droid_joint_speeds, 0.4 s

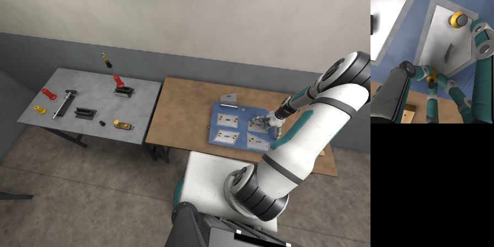R joints 27 50 105 1 25 5, 512 -225 61, 0 0 -100, 84 -54 0, 12, tips 0 -13 146, 90 -29 145, 8 11 146, -9 13 147, -90 -29 145. Torso joints 838. Base. Camera 4 199 923, 43 10 -90, 22 -98 0

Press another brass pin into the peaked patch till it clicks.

[0.14, -0.27, -0.02, -0.01, 0.29, -0.24, 0.83, 0.000, -0.015, 0.004, 0.049, -0.016, -0.031, 0.011, 0.012, 0.004, -0.005, 0.008, 0.002, -0.049, -0.016, -0.030, 0.000, 0.000, 0.000, 0.000]
